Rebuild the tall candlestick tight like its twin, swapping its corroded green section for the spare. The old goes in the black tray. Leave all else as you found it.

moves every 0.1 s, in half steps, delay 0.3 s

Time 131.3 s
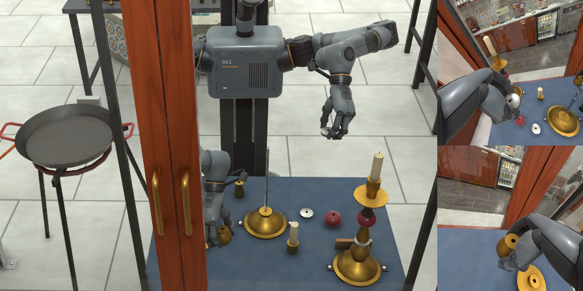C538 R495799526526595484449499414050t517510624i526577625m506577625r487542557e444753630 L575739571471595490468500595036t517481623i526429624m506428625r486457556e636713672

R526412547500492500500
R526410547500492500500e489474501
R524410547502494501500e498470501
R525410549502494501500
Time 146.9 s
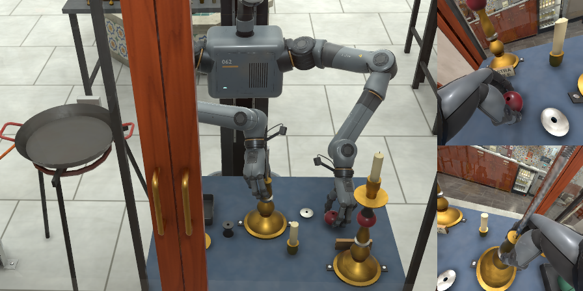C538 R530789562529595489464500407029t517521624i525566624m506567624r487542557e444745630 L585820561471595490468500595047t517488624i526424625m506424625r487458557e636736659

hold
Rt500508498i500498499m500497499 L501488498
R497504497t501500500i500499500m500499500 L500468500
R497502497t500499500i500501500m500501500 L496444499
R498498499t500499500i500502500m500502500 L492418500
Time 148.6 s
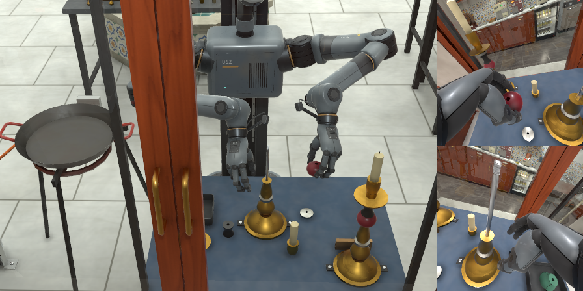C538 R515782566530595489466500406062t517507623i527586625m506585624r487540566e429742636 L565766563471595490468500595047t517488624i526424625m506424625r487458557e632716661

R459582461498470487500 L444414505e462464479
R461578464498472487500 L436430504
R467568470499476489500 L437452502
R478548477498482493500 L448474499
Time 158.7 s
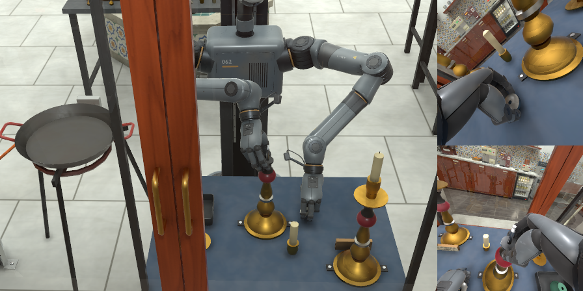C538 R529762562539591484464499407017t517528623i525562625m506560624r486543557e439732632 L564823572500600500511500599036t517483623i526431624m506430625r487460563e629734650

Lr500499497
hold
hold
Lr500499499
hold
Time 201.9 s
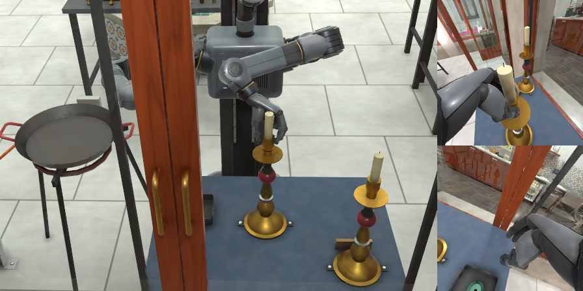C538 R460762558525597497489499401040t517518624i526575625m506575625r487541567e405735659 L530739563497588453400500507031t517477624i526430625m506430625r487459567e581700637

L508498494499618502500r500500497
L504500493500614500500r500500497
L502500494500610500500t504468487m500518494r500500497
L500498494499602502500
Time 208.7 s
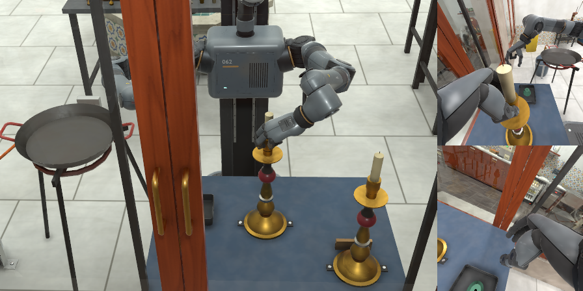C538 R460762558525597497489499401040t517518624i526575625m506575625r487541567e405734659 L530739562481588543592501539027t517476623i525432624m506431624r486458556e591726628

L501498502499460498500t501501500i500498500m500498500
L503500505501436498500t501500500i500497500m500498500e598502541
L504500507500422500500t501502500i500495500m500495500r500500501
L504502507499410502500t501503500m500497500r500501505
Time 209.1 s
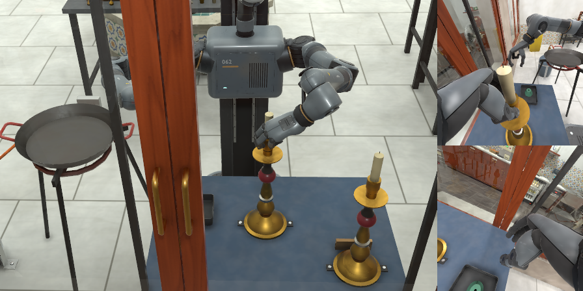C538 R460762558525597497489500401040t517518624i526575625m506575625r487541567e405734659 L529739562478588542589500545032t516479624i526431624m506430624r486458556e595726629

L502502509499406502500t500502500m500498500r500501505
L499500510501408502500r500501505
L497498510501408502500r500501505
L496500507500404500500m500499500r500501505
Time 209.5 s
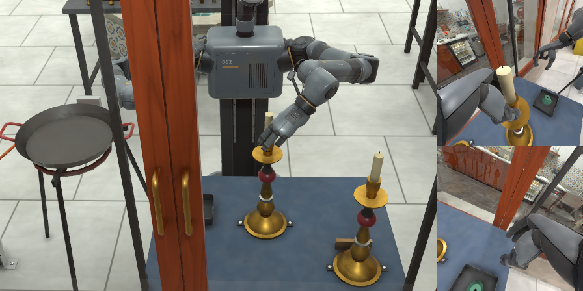C538 R460762558525597497489500401040t517518624i526575625m506575625r487541567e405735659 L530739562460589524551500586039t517481624i526426624m506426624r487458558e615725639

L494500505500400500500t500499500e465468484
L494500505500398500500
L494500505500398500500
L493500504500398500500e399470454
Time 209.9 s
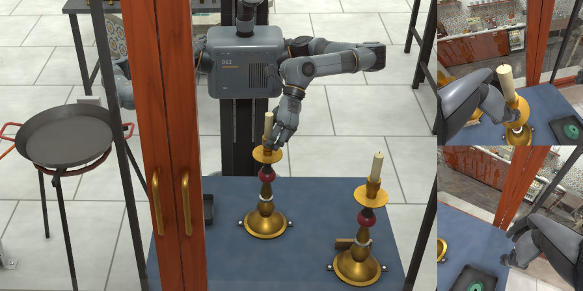C538 R460762558525597497489500401040t517518624i526575625m506575625r487541567e405735659 L530739563454588493484500599040t517482624i526425624m506426624r487460565e620719645

L493500504501396498500e379462459
L491500504503398497500e365444477
L491500504502408499500e368438497
L494496505501442498500e415460506
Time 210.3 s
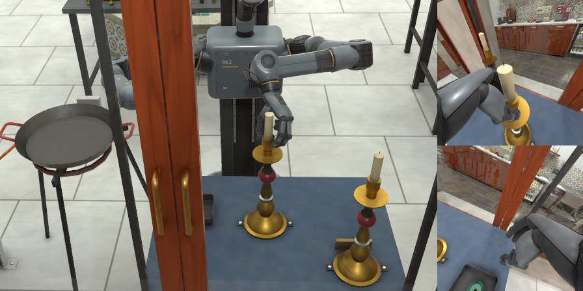C538 R460762558525597497489499401040t517518624i526575625m506575625r487541567e405735659 L530739562470588462421499561040t517481624i526425624m506425624r487460566e604712637

hold
hold
hold
hold
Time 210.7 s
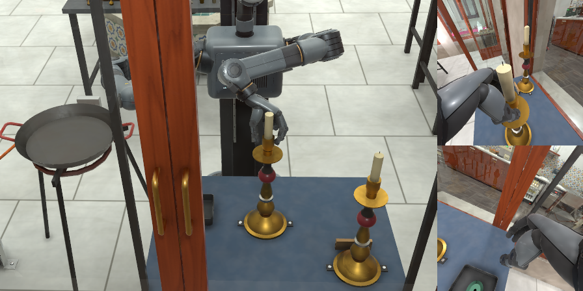C538 R459762558525597497489500401040t517518624i526575625m506575625r487541567e405734659 L529739563498588453400500503040t517481624i526425624m506425624r487460566e580702635

hold
L500498500500504500500t500494500i499506500m500505500
L502498501500508500500t500489500i499511500m500511500e506488508
L502500501500510500500t500495499i500502500m500501500e509482513
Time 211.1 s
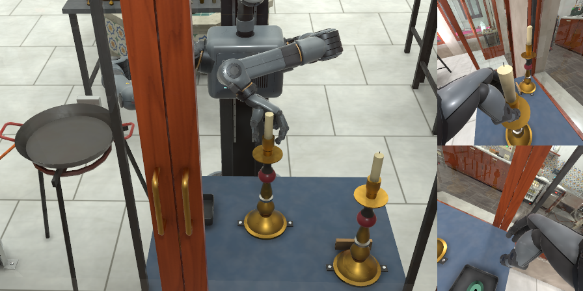C538 R460762558525597497489499401040t517518624i526575625m506575625r487541567e405734659 L530739563499588453400500502040t517481624i526425624m506425624r487460566e580702635

L500500500500520500500t501487496i500504498m500503498r500500498e521484514
L502500499500558500500t503473491i499510497m500509496r500500497
L507500498499596502500t503468488i499516495m500514494r500500497
L511500497499614502500t504472490m500516495r500500497
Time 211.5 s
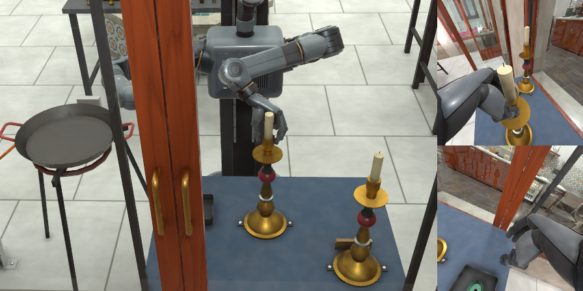C538 R460762558525597497489499401040t517518624i526575625m506575625r487541567e405734659 L530739563497588453400500507031t517477624i526430625m506430625r487460566e581700637

L508500494500618500500t504470489i499519495m500518494r500500497
L504500493500614500500t504469488i499518495m500517495r500500497
L502498492499610502500m500516495r500500497e573536534
L500498494499600502500t504468488e543528519
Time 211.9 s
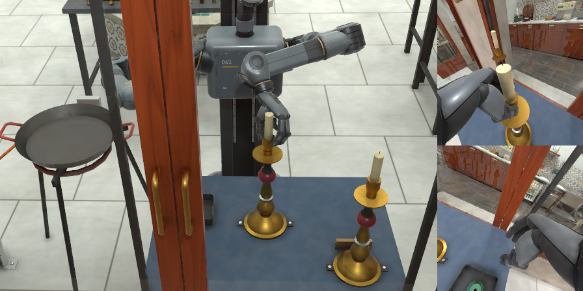C538 R460762558525597497489499401040t517518624i526575625m506575625r487541567e405735659 L529739563470588464422500563028t517473623i526430624m506429623r487460563e603702643

L500498494498592501500r500499498
L498498493498588499500e497544474
L494496492498590499500e474572445
L493496494500594500500t504467487i499516495r500499498e448588427
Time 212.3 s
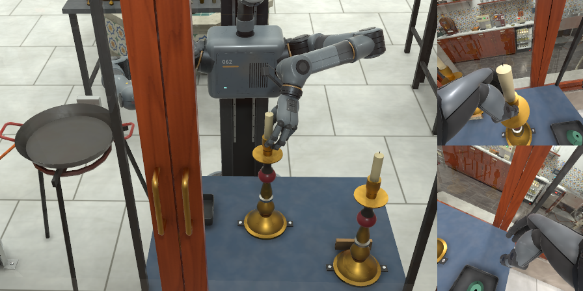C538 R460762558525597497489499401040t517518624i526575625m506575625r487541567e405734659 L530739563453588497492499600027t517474623i526431624m506430623r487460559e619709649

L493498494499588502500e425562428
L493498496499580502500
L493496496498572499500
L492496498500562500500
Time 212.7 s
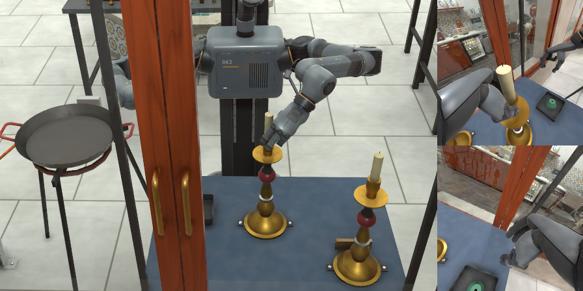C538 R460762558525597497489499401040t517518624i526575625m506575625r487541567e405734659 L530739562459589523548499588027t517475623i526431624m506430623r487459558e614723639

L494496500500536500500
L493496502501512498500
L495496503
hold
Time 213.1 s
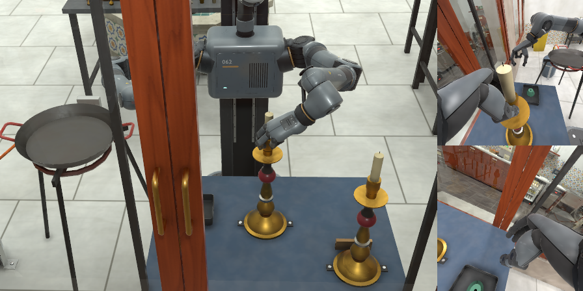C538 R460762558525597497489499401040t517518624i526575625m506575625r487541567e405734659 L530740562479588542590501544027t517475623i526431624m506431624r487458556e594726629

Lt502477493i499510498m500509497
L495496503500498500500t500494499i500502500m500502500
L495496503500496500500t500501500i500499500m500499500
L497498503501490498500t500501500i500499500m500499500
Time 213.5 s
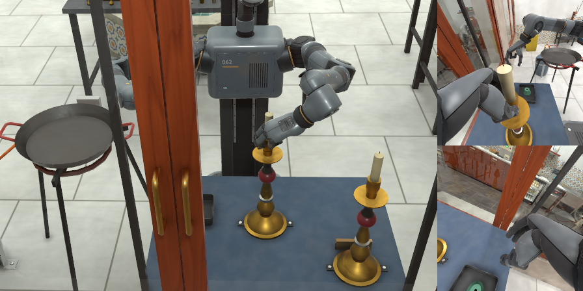C538 R460762558525597497489499401040t517518624i526575625m506575625r487541567e405734659 L530740562481588543592500539027t517475623i526431624m506431623r487458556e590725628

L499498502501478498500t501500500i500498500m500498500
L501498502501454498500t501500500i500497500m500497500
L505500506501432498500t501503499i500495500m500496500r500501503e600500542
L504502507500418500500i500497500r500501505
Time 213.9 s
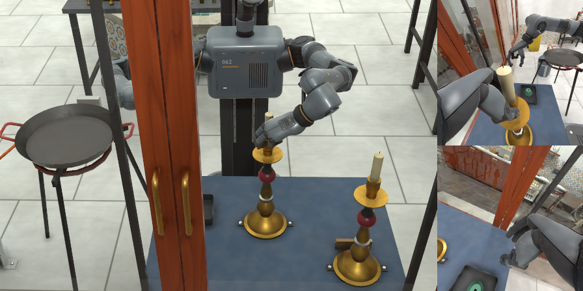C538 R460762558525597497489500401040t517518624i526575625m506575625r487541567e405734659 L529739562479588542590500544033t516479624i526430624m506430624r487458556e593726628

L504502507499410502500r500502506
L500502508499408502500t500500501i500499500r500501506
L497500510500408500500t500499501m500500501r500500505e537460544
L497500510500406500500e512462524
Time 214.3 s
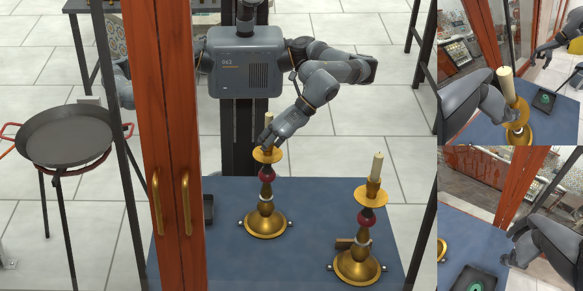C538 R460762558525597497489500401040t517518624i526575625m506575625r487541567e405735659 L530739562461588526556500583040t517482623i526426624m506426624r487459560e611726637

L498500508499402502500r500500502e487468502
L496500507499398502500e462472481
L494500505500398500500e436470463
L493498504500398500500
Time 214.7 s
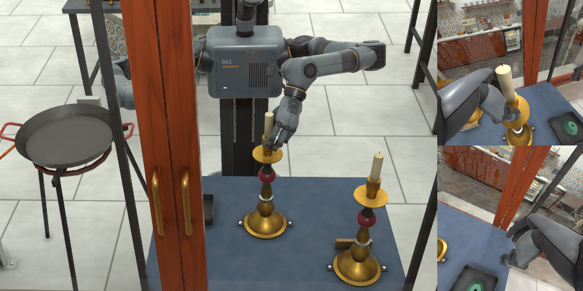C538 R460762558525597497489499401040t517518624i526575625m506575625r487541567e405734659 L530739563454589495489500599040t517482624i526425624m506425625r487460566e620719646

L493498502500398500500
L493500502502398499500e379472459
L491502504502398499500e364450479
L491500504501412498500e373444499
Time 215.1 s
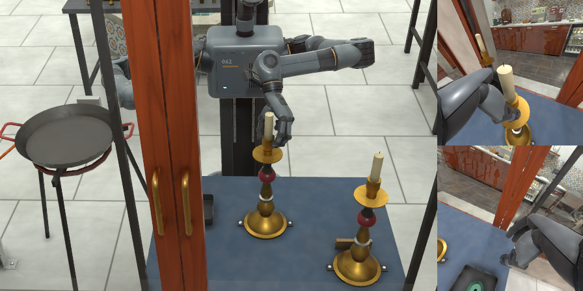C538 R460762558525597497489499401040t517518624i526575625m506575625r487541567e405734659 L530739563465588467431500572040t517481624i526425624m506425625r487460567e609712640

L494496505501450498500e426466505
hold
hold
hold
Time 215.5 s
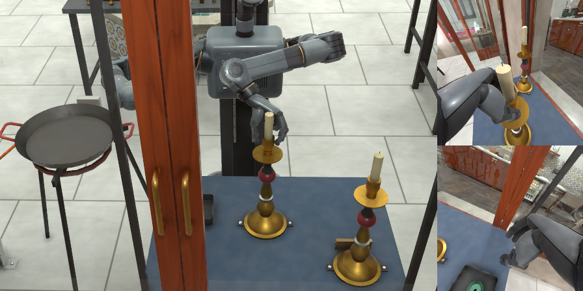C538 R460762558525597497489500401040t517518624i526575625m506575625r487541567e405734659 L529740562496588453400500509040t517481624i526425624m506425625r487460567e583704635

hold
L496500501500504500500t500498500i500501501m500502500
L499500502500508500500t500492500i499506501m500506500e506488508
L504498501500512500500t500489500i499511500e511482512
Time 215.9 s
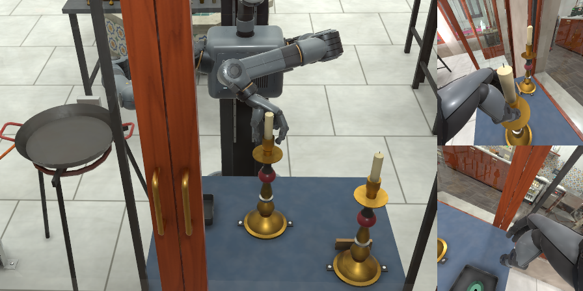C538 R460762558525597497489499401040t517518624i526575625m506575625r487541567e405734659 L530739563499588453400500502040t517481624i526425624m506425625r487460567e580702635

L504498499500520500500t500495500i499507500m500500499
L504500499500556500500t500494498i500505498m500504498e571490521
L505500497500596500500t501480494i499510497m500511497r500500498
L509500498500614500500t503469489i499516495m500518494r500500497
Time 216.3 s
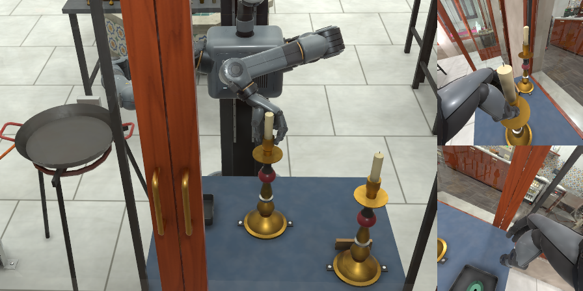C538 R460762558525597497489499401040t517518624i526575625m506575625r487541567e405734659 L529739563496588453400500509031t517476624i526430626m506429625r487460567e582700636

L507498498500618500500t503466486i499518494m500519493r500500497
L505498497500614500500t503465486i499518494m500519493r500500497
L503498497499608502500r500500497
L504498495499600502500r500500497
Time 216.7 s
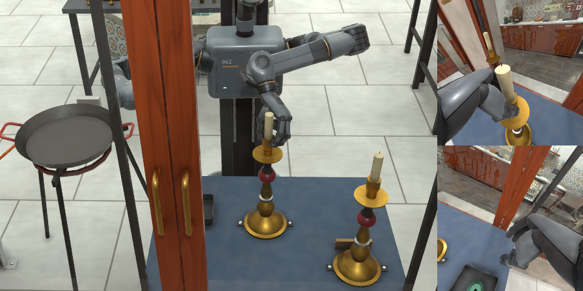C538 R460762558525597497489499401040t517518624i526575625m506575625r487541567e405734659 L529739562471588464422500563028t518475624i525432625m506429624r487460565e603702642

L502498494499592502500t503467487i499517495r500500497
L500496494500590500500
L498496493500590500500t503469488i499516495m500518494r500499497e474566447
L496496493501592502500t503470489i499515496m500517494e446586426
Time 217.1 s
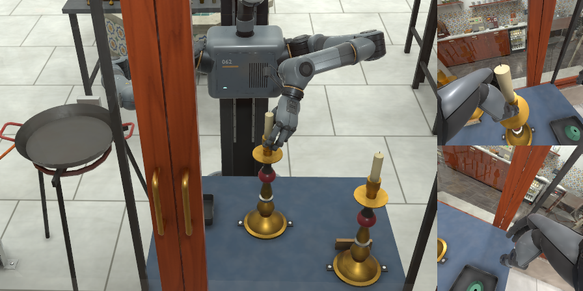C538 R460762558525597497489499401040t517518624i526575625m506575625r487541567e405734659 L530740562454589500500500600027t517474623i525432624m506429624r487460561e619711649

L498496493501588502500t503470489m500516494
L498496493501578502500t503471489i499514496r500499499
L495496494502572501500t502472490i499513496m500515495
L495496496502562501500m500514495r500498499
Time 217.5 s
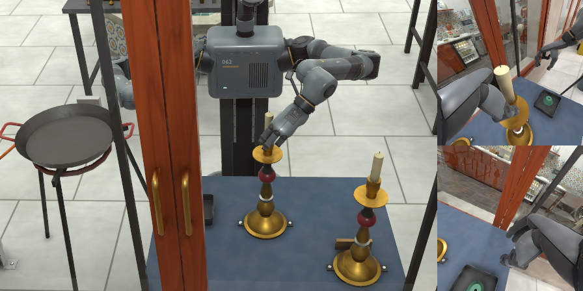C538 R460762558525597497489499401040t517518624i526575625m506575625r487541567e405734659 L530740562464589529562500578027t517475624i525432625m506430625r487459557e614723639

L497496497502536501500
Lt501472491i499512497
hold
hold
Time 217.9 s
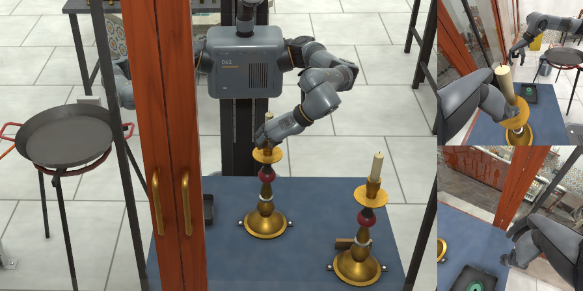C538 R460762558525597497489499401040t517518624i526575625m506575625r487541567e405735659 L530740562481588543591500541027t518476624i525433624m506431624r486457556e594726629

L498496499502498501500t500481495i499508498m500509497
L498496499502496501500t500495499i500502499m500502499
L500496500502490501500t500501500i500499500m500499500
L500496500502482501500i500498500m500498500
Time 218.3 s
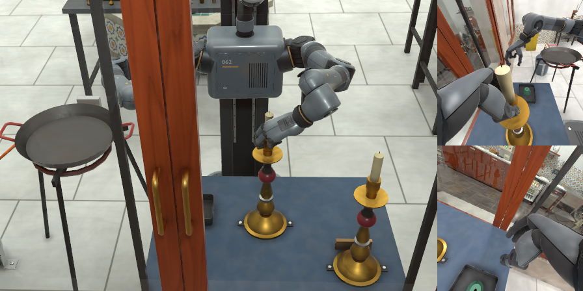C538 R460762558525597497489499401040t517518624i526575625m506575625r487541567e405735659 L530740562482589543592500538027t518476624i525433625m506431624r486457556e591725628

L502498501500460500500t500501500i500498500m500498500
L503500503500436500500t501501500i500497500m500498500
L504500507502420501500t501504499i501494500m500495500r500501503
L502502509502410501500t500503499m500497500r500502506
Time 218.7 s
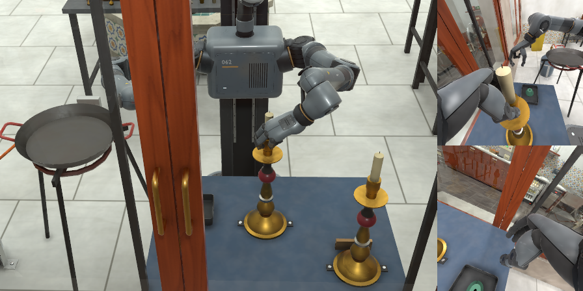C538 R460762558525597497489500401040t517518624i526575625m506575625r487541567e405735659 L529739562477588541587500549033t517479624i526431625m506429625r486457556e595726629

L499502510499408502500t499502500r500503506e570466560
L497500510499408502500t499500500r500502506
L497500510501408502500t499499500r500501505
L498502508501404502500
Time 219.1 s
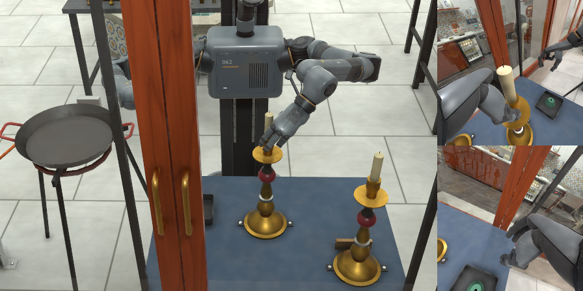C538 R460762558525597497489500401040t517518624i526575625m506575625r487541567e405735659 L530739562458589520543500590041t518483623i526425625m506425625r487458560e615725639

L496500507500400500500t500499500
L494498507500398500500e439468466
L493498504500398500500e417466457
L493498502501398498500
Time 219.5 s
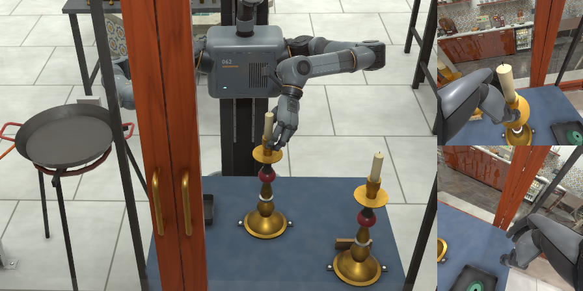C538 R460762558525597497489500401040t517518624i526575625m506575625r487541567e405734659 L530740563454588488475500597041t517482623i526425625m506425625r487460566e620718646

L493500504501398498500e381468457
L491502504502398499500e367446478
L491500504502406499500e365436498
L494496505501442498500e413460506
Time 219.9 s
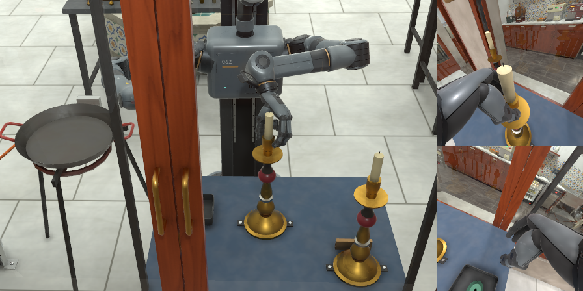C538 R460762558525597497489499401040t517518624i526575625m506575625r487541567e405734659 L530739562474588460415499553040t517482623i526425625m506425625r487460566e604712637

hold
L504500501
L502498501500500500500
hold
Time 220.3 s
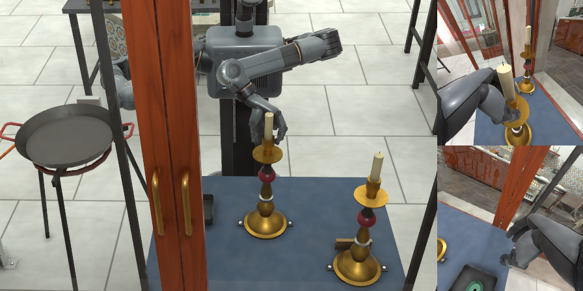C538 R459762558525597497489500401040t517518624i526575625m506575625r487541567e405734659 L529739563499588453400500502040t517482623i526425625m506425625r487460566e580702635

Lt500497500i500504500m500504500
L500500500500504500500t500491500i499509500m500509500e505492506
L502500501500510500500t500496500i500502500m500502500e508486509
L502500501500512500500t501487497i500505498m500505497r500500498e512486510
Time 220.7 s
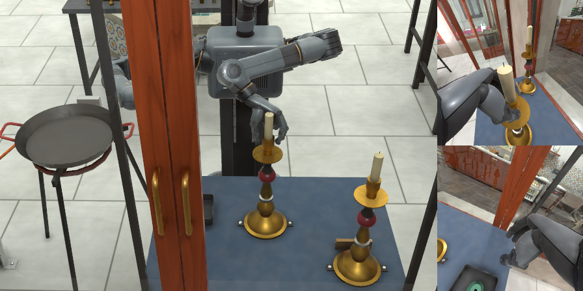C538 R460762558525597497489499401040t517518624i526575625m506575625r487541567e405734659 L529739563499588453400500502040t517482623i526425625m506425625r487460566e580702635

L502500501500522500500t502476492i499511496m500511495r500500497
L502500499500554500500t503468488i499515496m500515495r500500497e569490522
L507500498500584500500i499515496m500515495r500500497
L509500498500600500500t504470489i499518496m500518494r500500497
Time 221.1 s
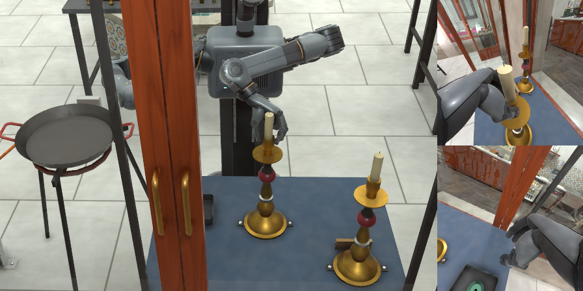C538 R460762558525597497489499401040t517518624i526575625m506575625r487541567e405734659 L529739563496588453400500510030t517475623i526430624m506429624r487460565e581700637

L507500496500602500500r500500497
L506500493500604500500t504469488r500500497
L502500494502602501500
L502500494499596502500r500499498
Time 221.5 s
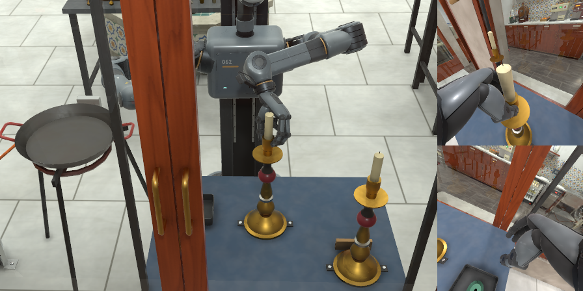C538 R460762558525597497489499401040t517518624i526575625m506575625r487541567e405735659 L529739563470588464424500565028t516474623i526430624m506429624r487460561e601700642

L500500494499592502500
L498500493500588500500
L496498493500586500500i499517495r500499499e491548466
L495498494498570501500e485558458
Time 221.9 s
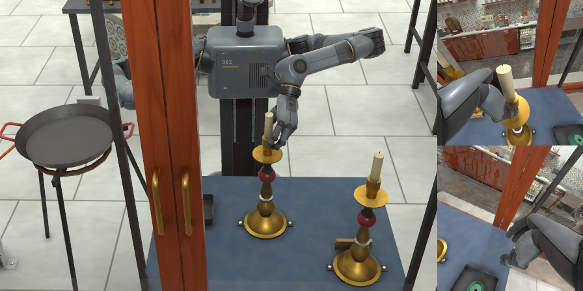C538 R460762558525597497489499401040t517518624i526575625m506575625r487541567e405735659 L530739563454588494488500599027t516474623i526431625m506429624r487459558e618709649

L496498499499538502500
L496498501
hold
hold
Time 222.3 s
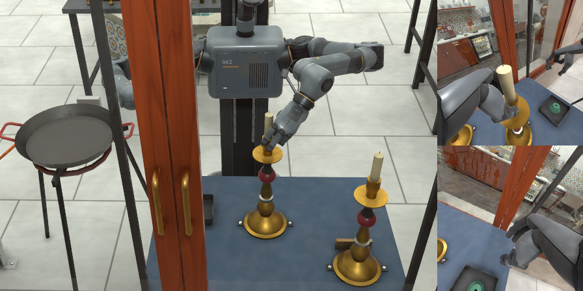C538 R460762558525597497489499401040t517518624i526575625m506575625r487541567e405734659 L530739562456588518538500592028t516475623i525431625m506430624r487458557e618718644

L496498499498534499500
L495498496499568498500
L493498496501582498500
L491498495500580500500t504468488i499515495m500515495r500499499
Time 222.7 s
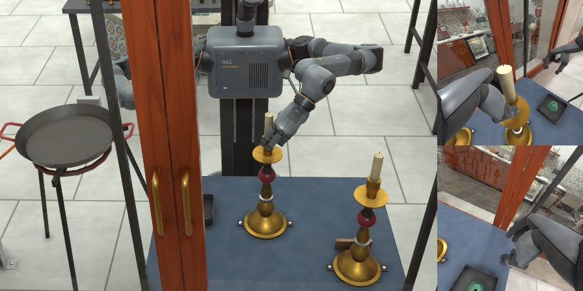C538 R460762558525597497489499401040t517518624i526575625m506575625r487541567e405734659 L530739562458588521545500589028t516475623i526431625m506430624r487458557e617720643

L492498500500552500500
hold
Li499513496m500512496
hold
